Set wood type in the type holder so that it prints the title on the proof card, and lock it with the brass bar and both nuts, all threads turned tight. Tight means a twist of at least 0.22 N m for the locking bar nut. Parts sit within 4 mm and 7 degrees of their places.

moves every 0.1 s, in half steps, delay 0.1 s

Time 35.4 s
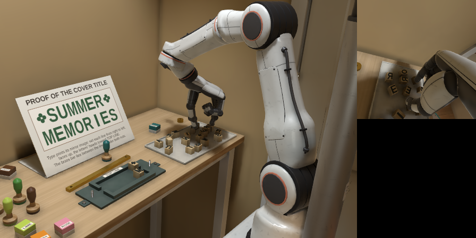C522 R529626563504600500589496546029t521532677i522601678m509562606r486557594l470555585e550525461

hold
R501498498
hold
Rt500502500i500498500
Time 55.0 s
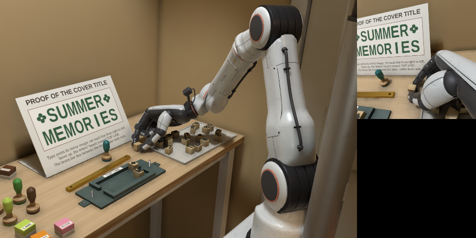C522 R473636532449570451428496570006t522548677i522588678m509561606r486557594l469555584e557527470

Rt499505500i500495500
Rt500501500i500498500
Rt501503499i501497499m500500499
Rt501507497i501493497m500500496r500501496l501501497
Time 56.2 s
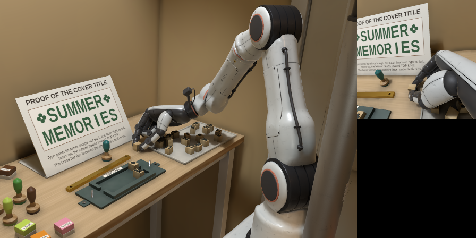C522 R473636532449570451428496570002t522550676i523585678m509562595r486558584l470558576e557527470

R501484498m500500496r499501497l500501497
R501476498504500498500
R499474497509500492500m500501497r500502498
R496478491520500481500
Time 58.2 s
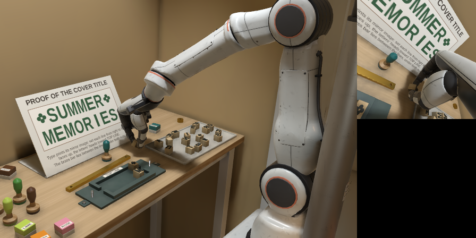C522 R471631528513597519428496569002t522550676i522585678m510563589r486560580l469559573e561518440

R494504490526500475500
R494504490530502471500
R493506489534502469500
R493518489535502467500
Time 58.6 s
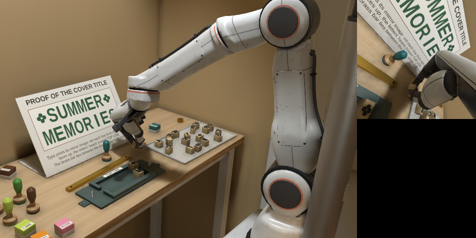C522 R470631527531588537428496569002t522550676i522585678m510563589r486560580l469559573e556519440

R495528488532500468500
R498528492522500478500
R499520497510500490500t500506498i501494498m500501500
R503510499t500502500i500498500m500501500
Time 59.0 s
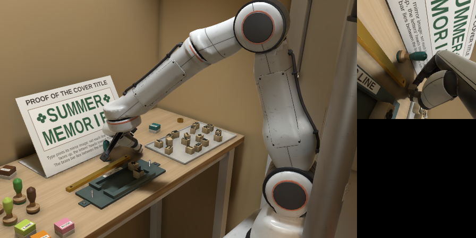C522 R470635526546571553427495569002t522550676i522585678m510563589r486560580l469559573e543522443

R503504499t500499500i500501500m500499500
Rt501499500i500501500m500499500
Rt501498500i500502500
Rt501498500i500502500
Rt500495500i499504500
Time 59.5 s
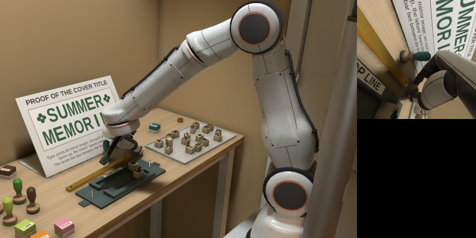C522 R470636526546571553427496568006t521548676i522588678m510563589r486560580l469559573e541523443

Ri499502500
Rt501495500
hold
R503496499t501495500i500501500m500500503r500499502l500499502
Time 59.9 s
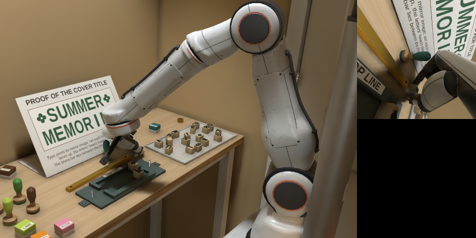C522 R470636526546571553427496568012t521544676i521590678m510563589r486560580l469559573e541523443

R503488499t501495501m500496505r500499505l501497504
R502480501499504502500t500497501i500502500m499499510r500499505l501497508
R501470503495514504500t499500500m499500507r500498509l500499505
R501464505492526509500t500499500i500503500m499500505l500499503
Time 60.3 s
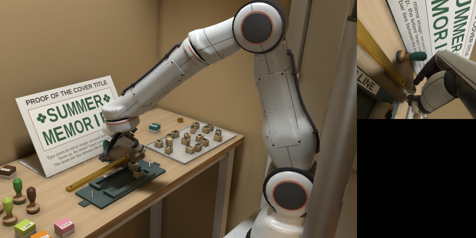C522 R470634526547572552429496570016t522539677i522592678m509560596r486559585l470556578e543522443

R500472509486544517500t500493500i500508500m500502506r500499507l500500502
R500484512484558523500t500492500i500508500r500500503l501500502
R502490513487564527500m500502505r500500503l501500502
R505490512488568533500m500500503l501500502
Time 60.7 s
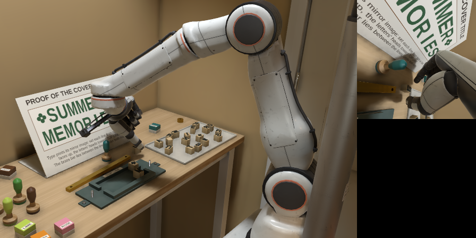C522 R470629527548585523465495594028t521532677i522601678m509562604r486557593l470556582e538524446

R508490509492570534500l500500502
R509490508497570533500l500500502
R509492508503570532500
R510492506507570532500l501499501
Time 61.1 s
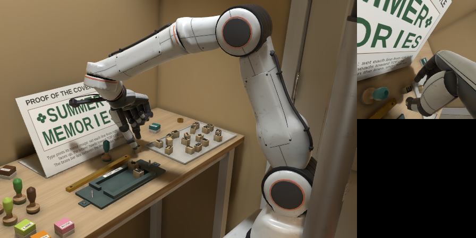C522 R470628527528596499520495598029t521532677i522601678m509562605r486557594l469556584e535526450

R511494501511568529500
R509494500514566529500
R507498499513554521500
R507500499511538513500
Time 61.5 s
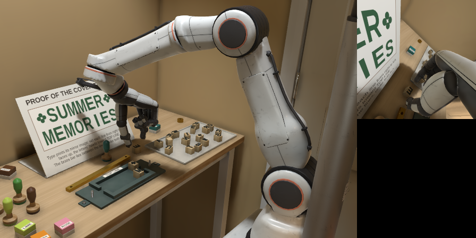C522 R470627527506600500564496577029t521532677i522601678m509562605r486557594l470555585e534527452

R504504500506522506500
R503506499502508501500
R503504499
hold
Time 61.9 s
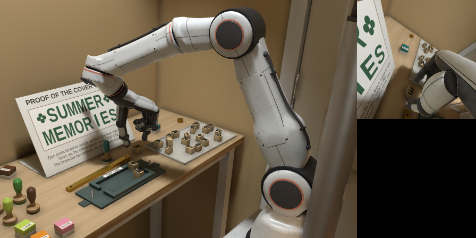C522 R471629528503600503572496569029t521532677i522601678m509562605r486557594l470555585e533528453

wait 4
R502498501
hold
hold
Rt500501500i500499500
R503506499t500505500i500494500
R504514498
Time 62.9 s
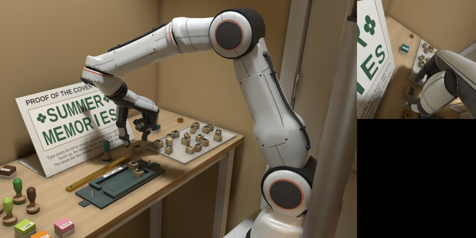C522 R471629528503600502572496570027t521533677i522600678m509562605r486557594l470555585e532528453

R504520498502502501500t500505500i500494500
R503522499t499500500i500499500
R503518499t500503499i500495499m500500499r500500499l500500499
R503512499t500501500i499498500m499500500l500501500
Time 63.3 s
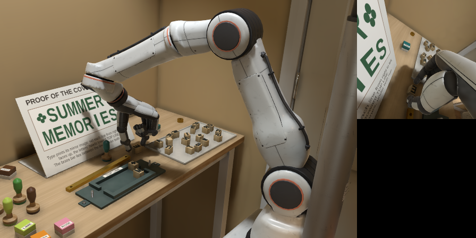C522 R471634528503600503572496569021t521537677i522595678m509562605r486557594l470555584e531529453

Rt500502500i499497500
R502500501t500505500i500495499m500500498r500500498l500500498
Rt500503500i500497500m500500501r499500500l500500501
R503498499t500504500i500495500
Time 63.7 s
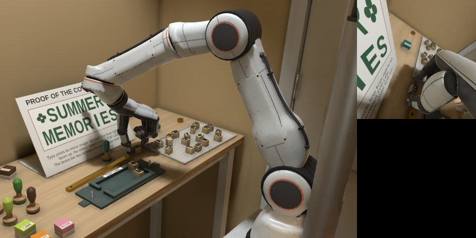C522 R471635528503600503572496569013t521541676i522590678m509562604r486557592l470556583e531529454

Rt500503500r500500501
Rt500503500i500495500
Rt500499500i500499500
Rt500503499i501495498m500500499r500500499l501500499
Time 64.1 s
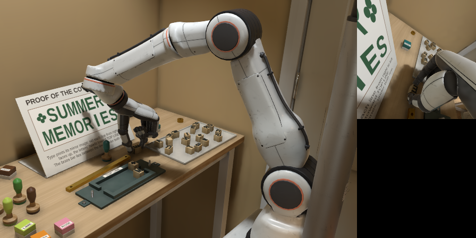C522 R471635528503600503572496569011t522543677i522588679m509562606r486557594l470556585e531529453

Rt500507498i501492497m500500496r500500496l501500496
Rt501510497i501491497m500499495
Rm500500495r500500496l501501496
Rm500500495r500500496l501501496
